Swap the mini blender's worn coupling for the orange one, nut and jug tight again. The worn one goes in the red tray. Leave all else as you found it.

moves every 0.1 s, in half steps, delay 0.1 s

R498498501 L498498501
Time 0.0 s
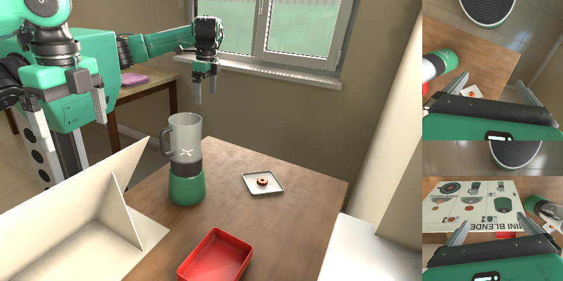C529 R443561356501600500540499592110e357521321 L499579461500600500540500592110e502535554

R498492501 L498494501
R498480501e503482500 L498482501e502484499
R498464504e503464500 L498464504e502466499
R498450504e506452501 L498448504e502454499
R497442503e506450501 L497442503e500452497
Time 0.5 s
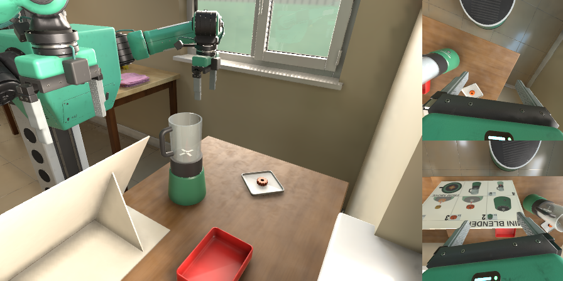C529 R443556356501600500540499592110e357517321 L499574461500600500540500592110e502532554

R498442501e504450502 L498444501e500452497
R498452501e504454502 L498452501e500456497
R500460503e504460499 L498460501e502462499
R500462503e504458499 L498464501e502462499
R497472503e502464499 L498474501e502468499
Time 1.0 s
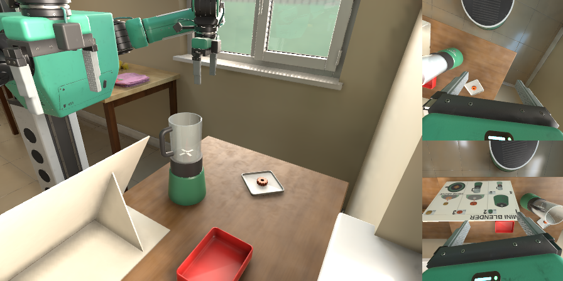C529 R443543356501600500540499592110e357505321 L499561461500600500540500592110e502520554

R497488503 L500488503
hold
hold
hold
L497496503
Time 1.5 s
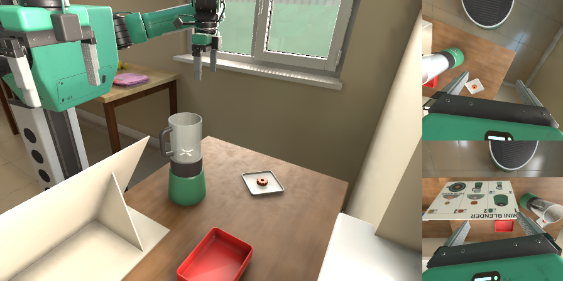C529 R443541356500600500540499592110e357501321 L499559461500600500540500592110e502516554

B501499502
B504495512
B508489528
B514482545
B519477558
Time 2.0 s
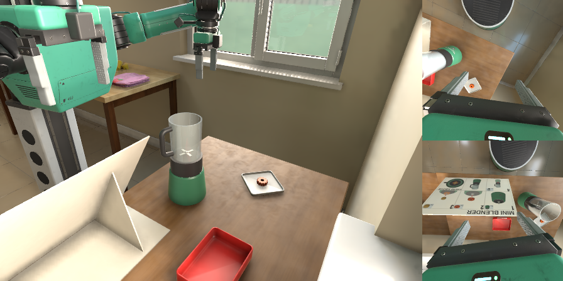C529 R450541357501600500535499594110e363501318 L500559465500600500535500594110e500515556

B521474566
B522473569
B522474568
B519477559
B514482546
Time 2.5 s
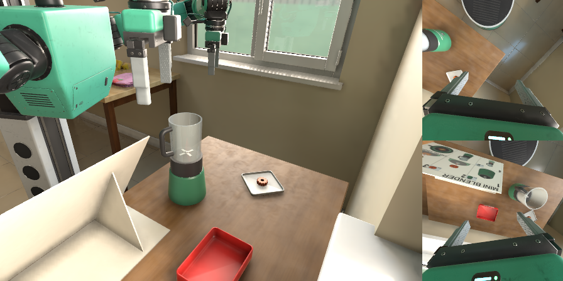C529 R482541363500600501512499599110e405501306 L506559479500600500513500599110e485515569

B509489529
hold
hold
hold
hold
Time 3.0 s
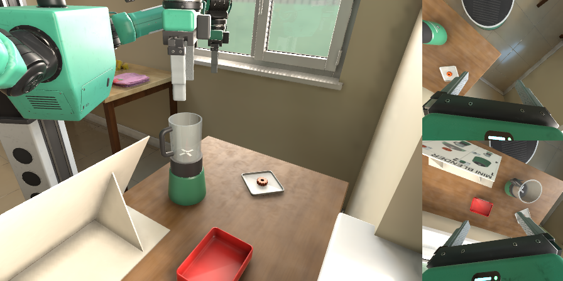C529 R491541367500600500505500600110e423501304 L507559485500600500506500600110e478515573

hold
hold
hold
hold
hold
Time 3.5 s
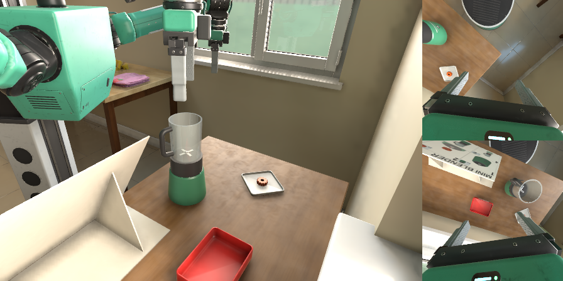C529 R491541366500600501505499600110e423501304 L507559484500600500506500600110e478515573

hold
R507496489 L497498492500506500500
R517492477 L493500481500512500500
R533486456 L489500463500520500500
R545482442 L487500450500526500500
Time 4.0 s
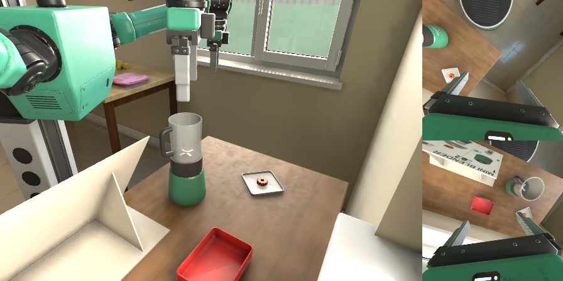C529 R494540363500600500505500600110e423501304 L506559482500600500511500599110e479515572

R548482437 L484498438500532500500
R545484442e513496506 L483500434499536498500
R533486456e511492507 L481500433499538498500
R522488473 L481500435500538500500
R512492485 L481500433500538500500
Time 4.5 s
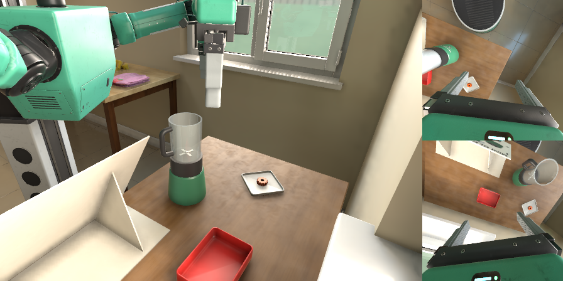C529 R505536349500600501505499600110e425502304 L502560465500600500541500591110e486515559

R506496492 L481500433500538500500
R501498497 L481500433500538500500e520494436
L483500434500536500500
L483500434497536499500
L483500434497538499500
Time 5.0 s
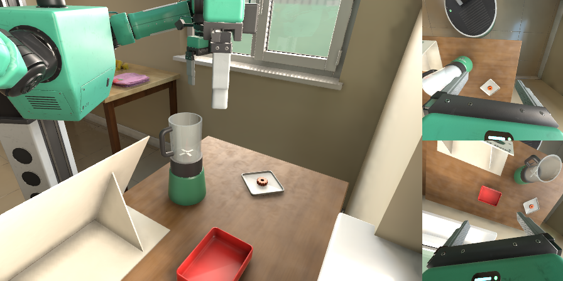C529 R507536347500600500505500600110e426501305 L498560447500600501569500573110e492514542

L481502435500538500500
L483504434500536500500
L483504432500536500500
L481502433500538500500
L481502435500538500500
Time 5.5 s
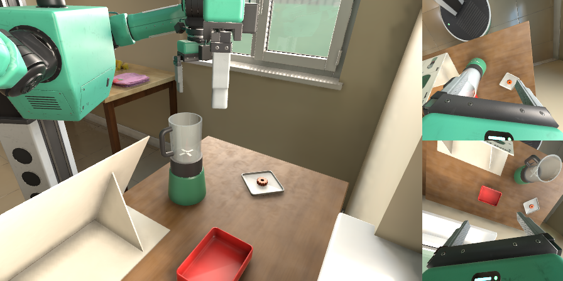C529 R507536347500600500505500600110e426501305 L494561429500600501589500545110e495516524

L483504434497538499500e500504434
L483506434497536499500e498504433
L482508436499536498500e496506434
L484510442500534500500e495510438
L485512450500528500500
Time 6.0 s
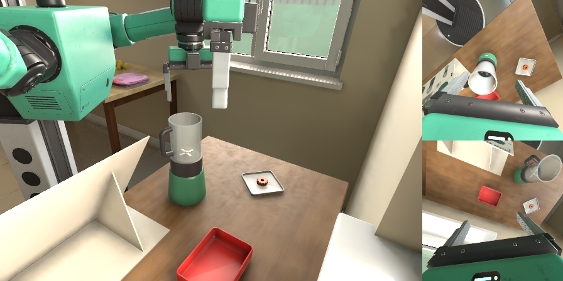C529 R507536347500600500505500600110e426501305 L490563411500600500599500513110e495517506

L489512463498518501500
L492512477497510499500
L496508489
L496506495500502500500
L497504499
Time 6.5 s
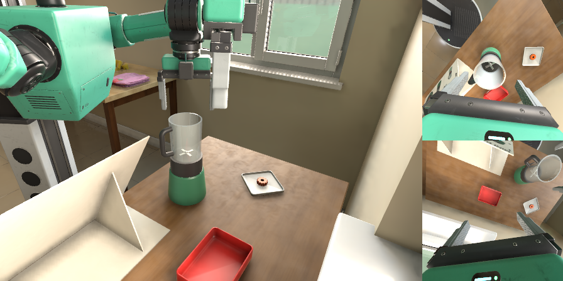C529 R507536347500600500505500600110e426501305 L488566404500600500600500501110e494519498

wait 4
L497498503
hold
R497496503 L496496506
R496494506 L496496506
hold
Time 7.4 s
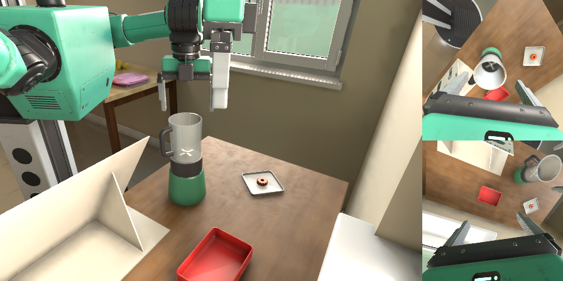C529 R507536347500600500505500600110e426501305 L488567404500600500600500501110e494519497

hold
hold
L492510496
L487524492
L487544494
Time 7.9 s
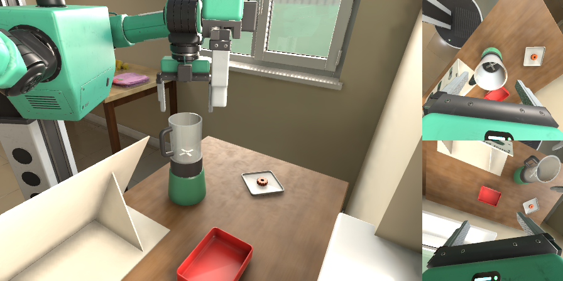C529 R507536347500600500505500600110e426501305 L487568403500600500600500501110e494520497

L494556500
L499560503
L499556503e503524501
L499542503e501518497
L497526503
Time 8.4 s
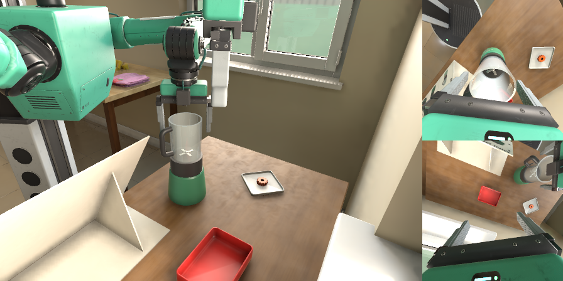C529 R507536347500600500505500600110e426501305 L486582402500600500600500501110e495527496

hold
hold
L499498503
L499498503500500500460
hold
hold
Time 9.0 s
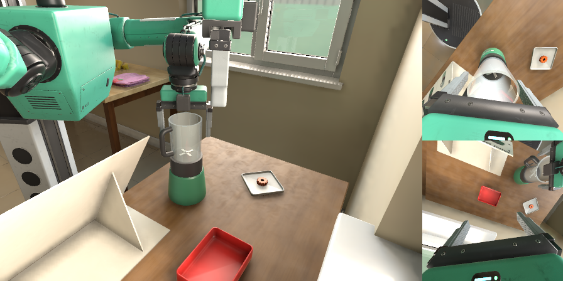C529 R507536347500600500505500600110e426501305 L486585402500600500600500501102e495528496

hold
L496500501
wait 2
L496504501
L496508501499498498500
L496510501499488498500
L496512501499474498500
L498512501499452498500
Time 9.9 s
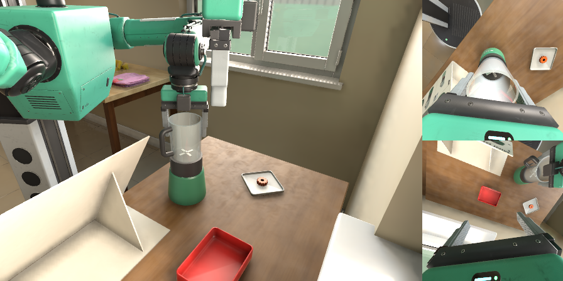C529 R507536347500600500505500600110e426501305 L486585403499600500600501503087e495528496

L498512501499430498500
L498512501499406498500e499498498
L498512501499390498500e499494496
L498512501502384499500e499498496
L498512501502382499500e499498496
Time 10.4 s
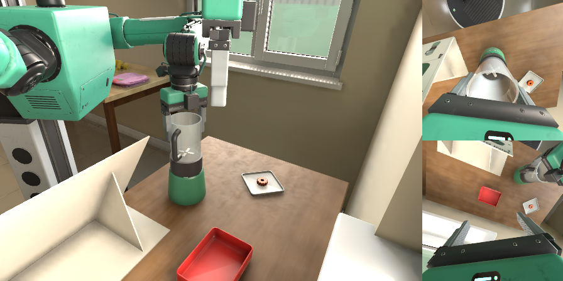C529 R507536347500600500505500600110e426501305 L486584402500600499577501563087e495527496

L499512503500384500500e499494496
L499512503500386500500
L499512503500398500500
L499510503500416500500
L499506503500444500500
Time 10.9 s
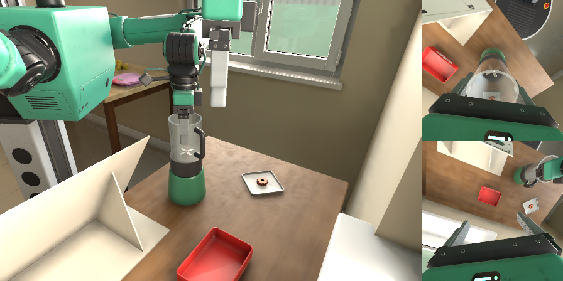C529 R507536347500600500505500600110e426501305 L486584402500600500489500599087e495525496

L499500503500470500500
L497496503
L497494503500496500500
hold
hold
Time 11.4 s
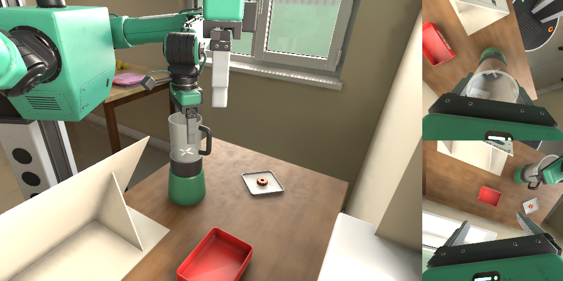C529 R507536347500600500505500600110e426501305 L486584402500600500462500593087e495524496

hold
L499496503
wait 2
L496488501
R497500503500500500491 L496476501
R493504511500506500500 L496458501
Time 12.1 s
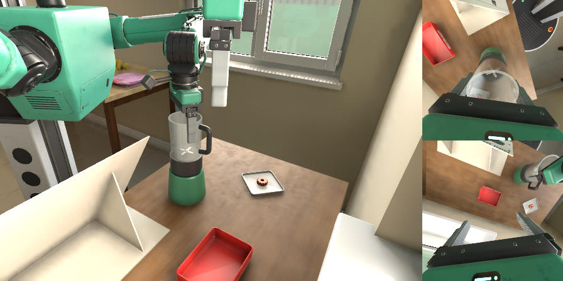C529 R507536347500600500505500600110e426501305 L486583402499600500462500593087e495524496

R489510523500512500484 L499446504e496470499
R483520542498520501500 L503450516
R477530557498526501491 L507464532
R475538568500532500500e508496506 L514476557
R473542573500536500491e509492507 L521480579
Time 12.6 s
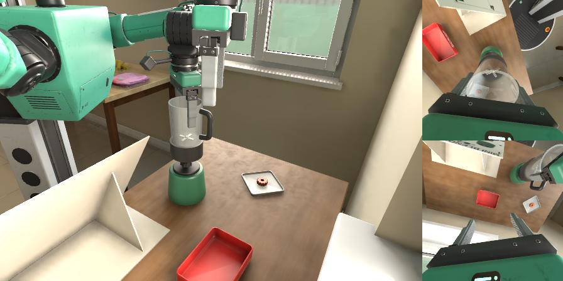C529 R504540354500600500518500598082e426501305 L487573405500600500462500593087e494518499

R471542574500538500500e514492510 L525484595
R470546572500538500490e519494510 L528488603
R472546571500538500500e524494513 L528492605
R473548569502538499491e527492516 L528496605
R473550569502538499500e530490519 L528496605
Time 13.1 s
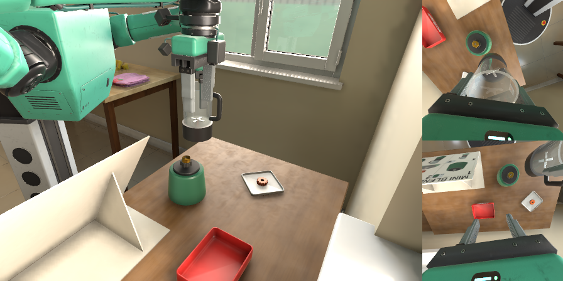C529 R497552373500600500550500587063e430499308 L494570428500600499462501593087e496517523

R474552566500538500490 L528496605
R474556564500538500500 L528498605
R475560562500538500500 L528498603e475506591
R476562557499536498500 L524498593
R479566554499538498500e547496532 L521496579
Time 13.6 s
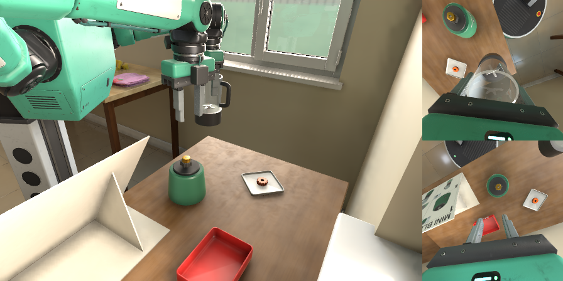C529 R491567389500600500576500565044e439496314 L502570455500600499463500593087e491519548

R481568549502538499500e548498534 L514498557
R485574541502538499500e548504534 L509498539
R487572530502534499500 L505498521
R490568520499530498500e542532517 L502496512
R493554511499522498500e533544503 L500496506
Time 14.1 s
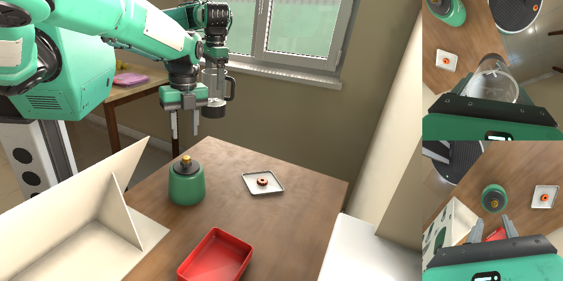C529 R487585401500600500593500537044e450496322 L506570469500600500462500593087e486521560

R496540506500514500500e523540498
R497524503e513522502
R498514501
R498506501
hold
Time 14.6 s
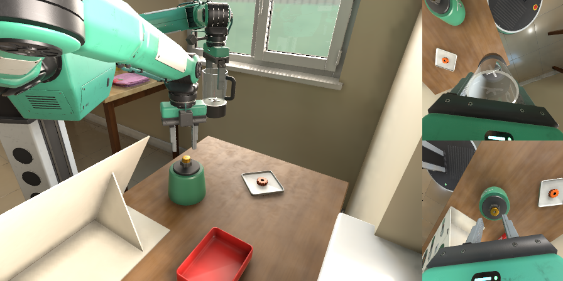C529 R486595403500600500597500526044e455503323 L507570469500600500462500593087e486520561

hold
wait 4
R497498499 L497498499
hold
L497496499
hold
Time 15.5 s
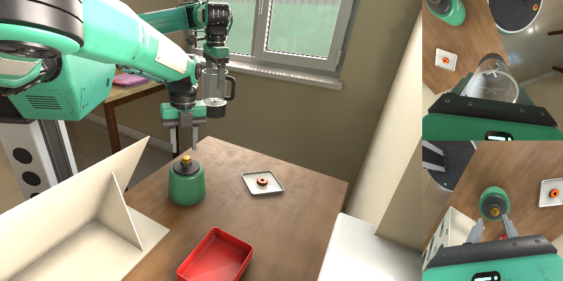C529 R486596402500600500597500526044e455504322 L507570469500600500462500593087e486520561

L498496501
R499500503
R501510508
R505520513
R504532511
R503536508
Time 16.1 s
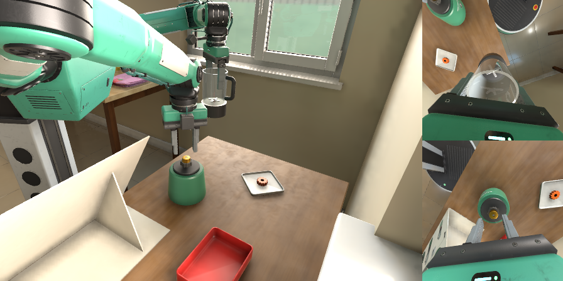C529 R487599404500600500597500526044e457505324 L507570469500600500462500593087e486520561

R499530503
R498520501
hold
R498502501
hold
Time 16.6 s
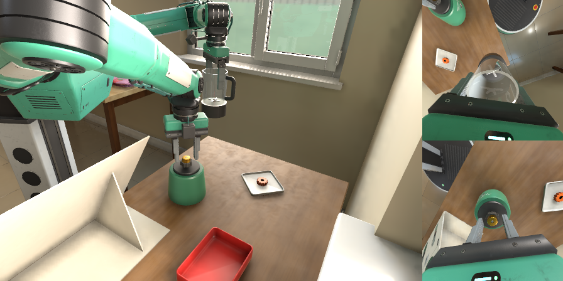C529 R487605404500600500597500526044e460508325 L507570469500600500462500593087e486520561

R496500501500500500471
hold
hold
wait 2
R498498501499500498492
hold
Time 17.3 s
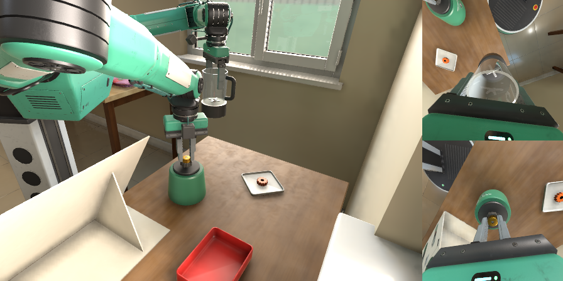C529 R487605405500600500597500526022e461508325 L507570469500600500462500593087e486520561

hold
R498500501500458500500e503500501
R498502501500416500500
R498502501500392500500e503504501
R500504500501388502500
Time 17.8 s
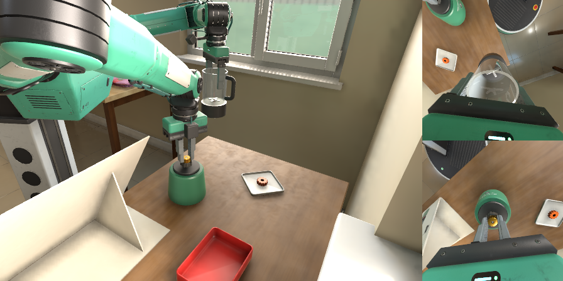C529 R487605404500600500580500560022e461508325 L506570469500600500462500593087e486520561

R500504500501384502500e503506501
R500504500501384502500
R500504500500384500500e503506501
R500504500500384500500
R501504502500384500500e505506502
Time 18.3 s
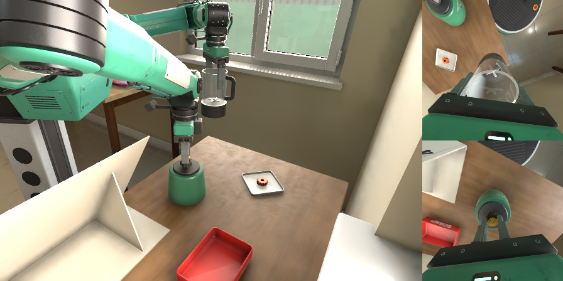C529 R487605404500600500489500599021e460509325 L506570469500600500462500593087e486521561

R501504502501384502500
R501502502501388502500e503502503
R501500502500400500500
R501500502499440498500
R499498503499486498510
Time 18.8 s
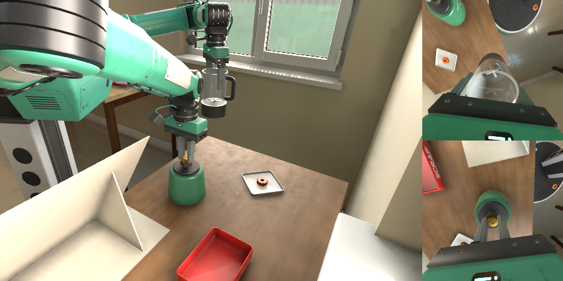C529 R487605404500600500413500549021e460510324 L507570469500600500462500593087e486521561

R499498503499540498500
R499498503499578498500e503498503
R499498503499602498500
R499498503501612497500e503496503
R498498501501616497500
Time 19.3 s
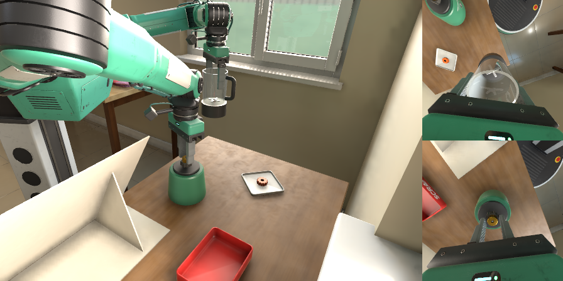C529 R487605404500600500451500587031e460510325 L507570469500600500462500593087e486521561

R498498501500616500500e501492504
R498498501500618500500
R498498501499616498500
R496498501499616498500e503498501
R498498501499616498500
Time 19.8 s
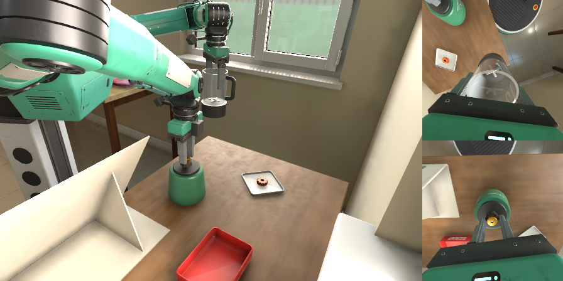C529 R487605404500600500550500587031e460508325 L507570469500600500462500593087e486521561

R498498501499616498500e503496503
R498500501502614499500e499520492
R498498501501616497500
R497500499499616498500
R498498501499616498500
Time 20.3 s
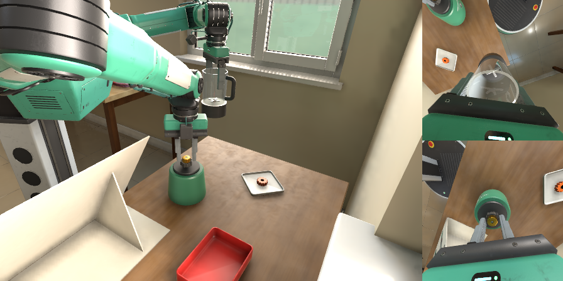C529 R487605404500600500600500501031e460510324 L507570469500600500462500593087e486520561

R496498501500616500500
R498498501500616500500e503502501
R498498501499614498500
R498498501499616498500e502494506
R496500501499616498500
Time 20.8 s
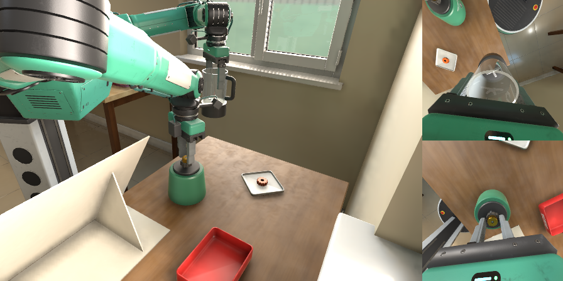C529 R487605404500600500552500415031e460511324 L507570469500600500462500593087e486520561

R498498501499616498500
R498498501499616498500e503498503
R498498501499616498500
R498498501499616498500e504494505
R498498501499616498500
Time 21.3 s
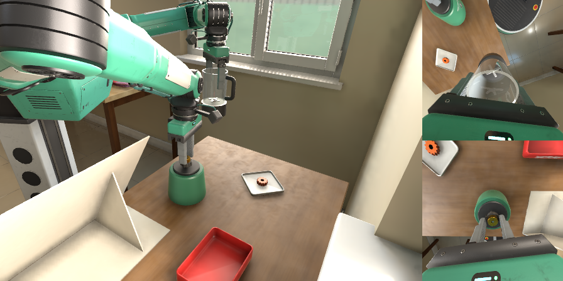C529 R487605404500600500452500412031e460510324 L507570469500600500462500593087e486520561

R498498501499614498500e503498503
R498498501502610499500
R498498501502596499500e501498504
R498498501500556500500
R499498503498510501483
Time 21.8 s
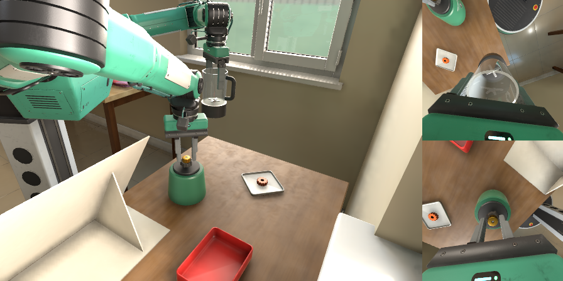C529 R487605404500600501401500486031e460509324 L507570469500600500462500593087e486520561

R496498501500460500500
R498500501500420500500
R498500501500396500500e503504501
R500502500500388500500
R500502500500386500492e503506501
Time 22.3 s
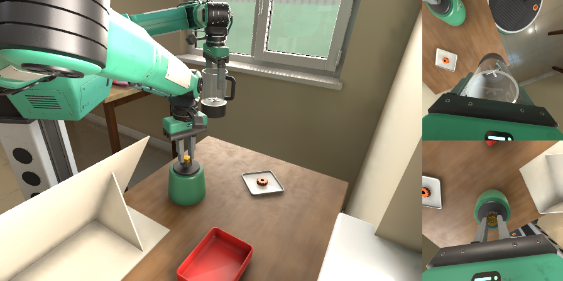C529 R487605404500600500423500436022e460509324 L506570469500600500462500593087e486520561

R500504500500384500500
R500504500500384500500e503504503
R501504502501384502500
R501504502501384502500
R501504502500384500500e505508502
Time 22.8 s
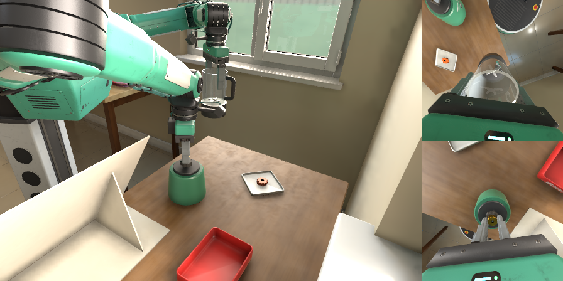C529 R487605404499600500515500401021e460510324 L506570469500600500462500593087e486520561

R501504502500382500500
R499504503500384500500e503502503
R499504503501384502500
R499504503501384502500e502504499
R499504503503384501500
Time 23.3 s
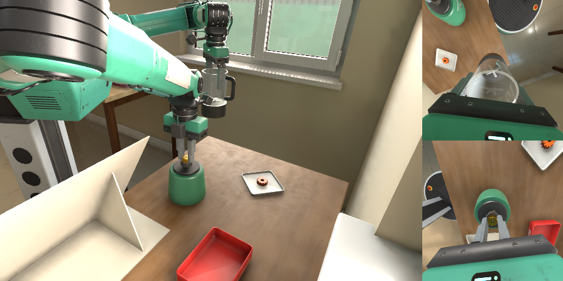C529 R487605404500600499593500463021e460511324 L507570469500600500462500593087e486521561

R499504503503384501500e502506499
R499504503501384502500
R499504503500384500500e506506504
R499504503501384502500
R499504503501384502500e503504503
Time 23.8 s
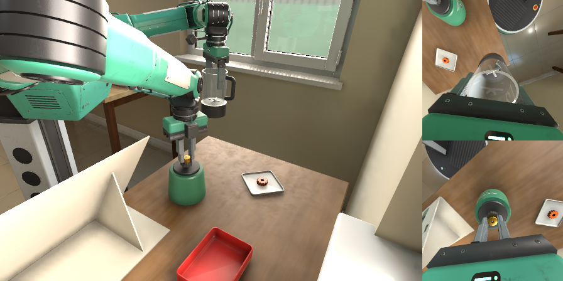C529 R487605404500600500579500561021e460511324 L507570469500600500462500593087e486520561

R499504503501384502500
R499504503500384500500e503502501
R499504503500384500500
R499504503501382502500
R498502501501384502500e503504501
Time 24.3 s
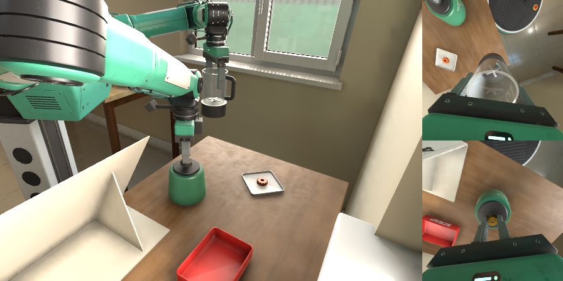C529 R487605404500600500488500599021e460512323 L507570469500600500462500593087e486520561

R498500501500386500500
R498500501500390500500
R498498501500402500500e503502503
R498498501500438500500
hold
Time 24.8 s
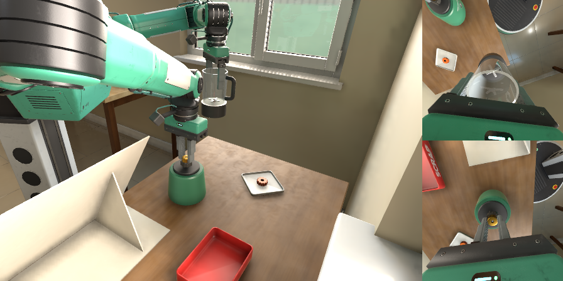C529 R487605404500600500412500548021e460512323 L507570469500600500462500593087e486520561

hold
hold
R498498501500542500510
R498498501500584500500
R498498501500606500500e504500505
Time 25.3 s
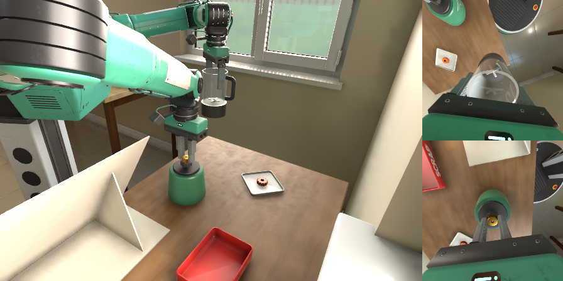C529 R487605404500600500420500561032e460512323 L507570469500600500462500593087e486520561

R498498501499612498500
R496498501499616498500e501492504
R496498501500618500500
R498498501500616500500
R498498501499614498500e503500501
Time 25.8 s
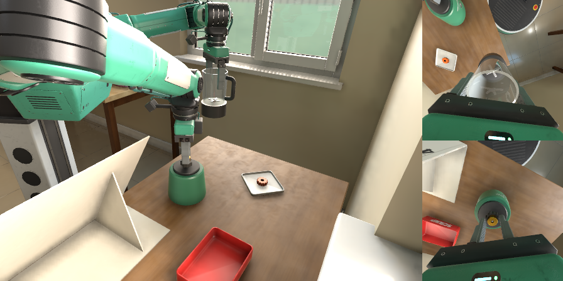C529 R487605404500600500510500600031e460511323 L507570469500600500462500593087e486521561

R498498501499616498500
R498498501499616498500e503498503
R498500501500616500500
R498498501501616497500e501496504
R498498501501614497500 L498498501
